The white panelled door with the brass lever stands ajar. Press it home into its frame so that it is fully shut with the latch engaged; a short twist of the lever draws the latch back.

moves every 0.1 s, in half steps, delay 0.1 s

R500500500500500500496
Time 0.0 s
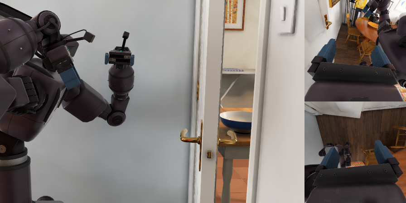C511 R445539521543590503517495402094e372537462 L465532644500509400400495499094e454606723

R508502502502504499500
R519506507506512499493
R532510510512520497500
R545512515517526497500e541496493
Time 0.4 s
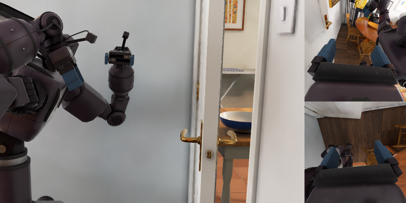C511 R448539522544590504511498401087e373536462 L465532644500509400400495499094e454606723

R553514516518530496496e551494494
R554514518518532496492
R551514517518532496500
R551514517518532496497e547490499
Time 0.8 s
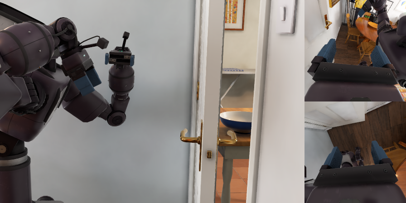C511 R459542525547588505489512401079e382534461 L465532644500509400400495499094e455607723

R553516516518530496500e549494500
R555516515518530496496
R552514515517532494500
R550514516516532495496
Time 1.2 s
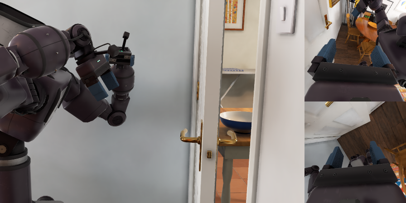C511 R470546529551586506468525409072e392531461 L465532644500509400400495499094e455607723

R550518516517532497500
R553518516518532496496
R552516515518532496500
R551516513518530496497
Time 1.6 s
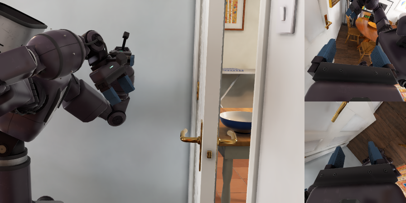C511 R481549532555584504448537423064e402528462 L465532644500509400400495499094e455607723

R551518513518530496500
R551520513518532496496
R551520513518532496500
R552520512517532494496
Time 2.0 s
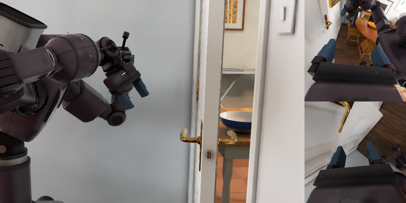C511 R492553535558582502434548443057e411526465 L465532644500509400400495499094e455606723

R551522513517530494500
R550522511518530496497
R549522510518532496500
R549524510518532496496
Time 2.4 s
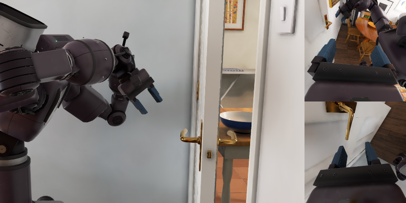C511 R503558537561580499425557466050e421524468 L465532644500509400400495499094e455606723

R549528510518532496500
R548530508518532496500
R543528504517528497500e536492520
R537526503514526496500e530490517
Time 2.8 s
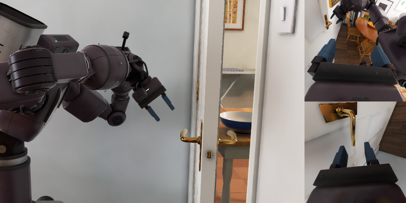C511 R513564539562578495422562493046e430523472 L465532644500509400400495499094e455606723

R526522500511520495500e523492514
R519520500508516497500e516494507
R513512499506510499500
hold
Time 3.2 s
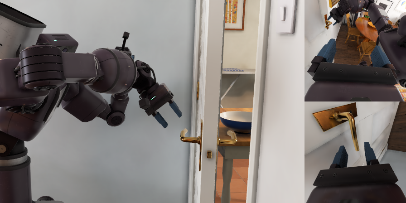C511 R519569539563577492423563509046e435522475 L466532644500509400400495499094e454607723

hold
hold
hold
R500502500
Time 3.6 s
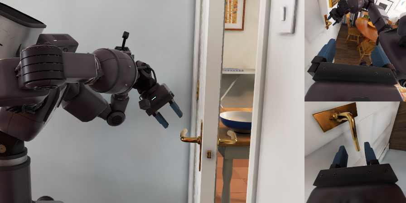C511 R519569539563577492423564510046e435522475 L465532644500509400400495499094e454606723

R503504501
R519522504
R536542508
R545556507e539498525
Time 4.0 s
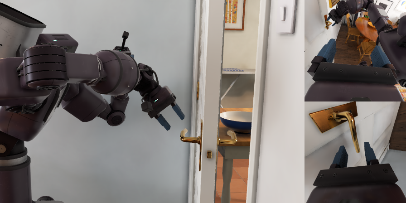C511 R521572540563577492423564510046e437522476 L465531644500509400400495499094e454606723

R543552501500500500482e534494524
R534538498e525500517
R522526498
R511514498
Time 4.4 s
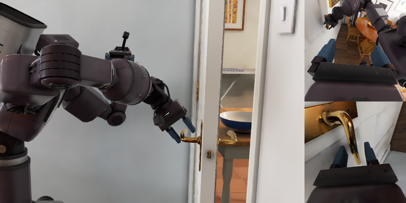C511 R530582540563577492423563510042e444521481 L465531644500509400400495499094e455606723

hold
hold
R497500499500500500472
hold
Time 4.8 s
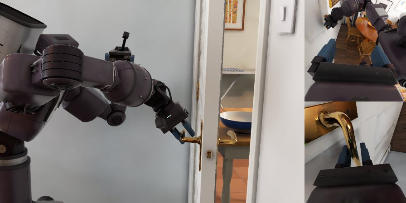C511 R530583540563577492423563510021e445522481 L465532644500509400400495499094e454606723

R500500500
hold
R502500499500502500500
R510506496493500500500
R519512493482500502500
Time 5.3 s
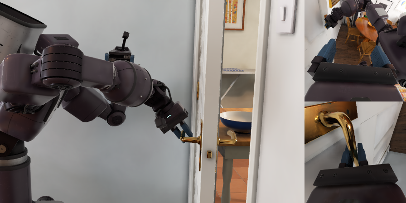C511 R530583540563577492423563508016e445522481 L465531644500509400400495499094e454606723

R535520488471496502500
R547522485464494503500
R557524481462494503500
R560524479461492501500
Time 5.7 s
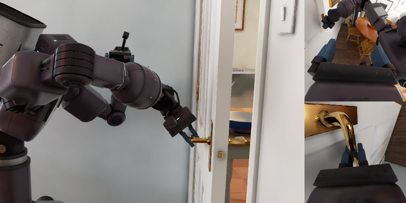C511 R538587538562576479422561490016e452521487 L465532644500509400400495499094e454607723

R562522478462492500500
R562520478462492500500e545514545
R554520478464494499500
R547516480466494498500
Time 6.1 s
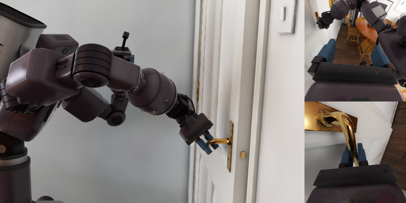C511 R551591534563568463423555468016e462522497 L465532644500509400400495499094e454607723

R536510487480496498500
R528504492493498497500
R520502494499498498500e507512503
R516502495e505520497
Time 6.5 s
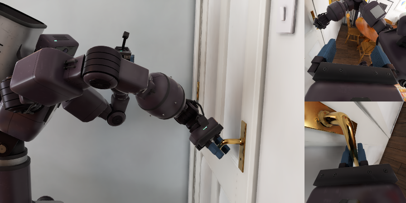C511 R559593532565563458424551459016e467524503 L465532644500509400400495499094e454606723

R514500496499500498500e502518496
R513500494e502514496
hold
hold
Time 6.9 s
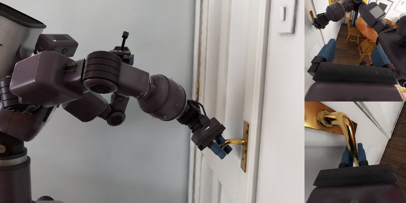C511 R560593532565563458425551458016e468527502 L465531644500509400400495499094e454606723

hold
R512500497503500498500
R509494504516500499500
R508486509529500501500
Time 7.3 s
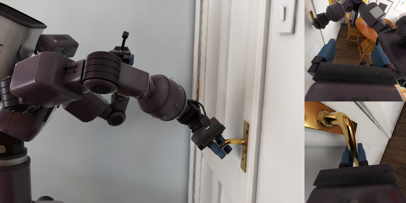C511 R560593532565564460425551459016e467527502 L465531644500509400400495499094e455606723

R506482510536500501500
R506482510538500500500e483484485
R506480510538502500500
R505478508538502500500
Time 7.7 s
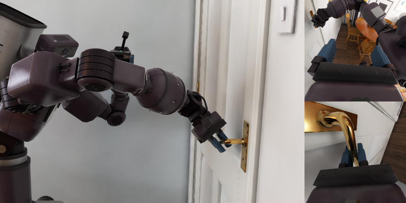C511 R560589536564573478424559474016e464525498 L465531644500509400400495499094e455607723

R504480507535502499500
R502482503531502500500
R499484503525504498500e485490488
R496488500518504498500e487488491
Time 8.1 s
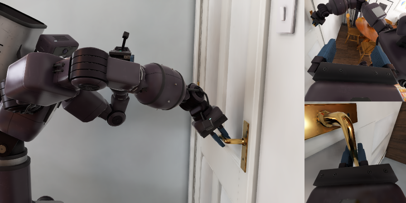C511 R560585538563577496423562488016e460524494 L465532644500509400400495499094e455607723

R493492500513504499500e487490491
R492496498509504499500e490496492
R493498497
hold
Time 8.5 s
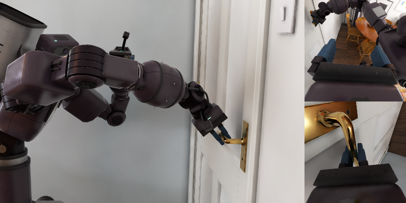C511 R559583538563578502423563494016e458523493 L465532644500509400400495499094e454606723

hold
R500498496504504500506
R505496497507502500530
hold
hold
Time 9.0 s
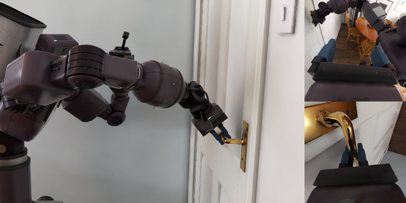C511 R559583538563578504422563495016e459523493 L465531644500509400400495499094e454606723

hold
hold
hold
R498498501
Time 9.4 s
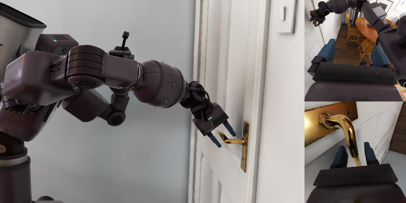C511 R560583537563577504423563496046e458523493 L465531644500509400400495499094e454606723

R488486500
R474472500
R453454497
R436446495
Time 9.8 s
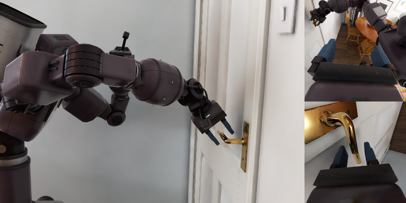C511 R557580538563577504423563496046e456522491 L465532644500509400400495499094e454606723

R424444496
R420454496
R421468495
R426478495
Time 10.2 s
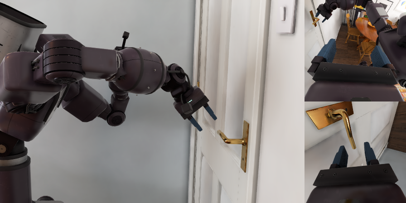C511 R542568537564577504423564496046e444518482 L465532644500509400400495499094e454607723

R439488496
R456496497
R477500500
hold
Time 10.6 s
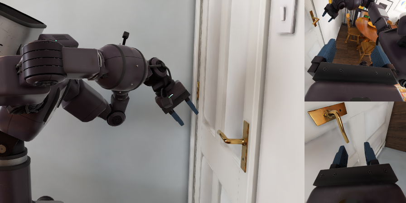C511 R529565536564577504423564496046e435519476 L465531644500509400400495499094e454607723

hold
hold
hold
hold
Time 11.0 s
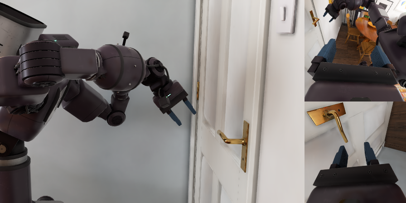C511 R528565536563577504423563496046e435520475 L465532644500509400400495499094e454606723

hold
hold
hold
hold
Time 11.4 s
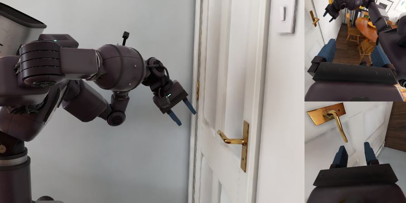C511 R528565536563577504423563496046e435519475 L465532644500509400400495499094e454606723

done
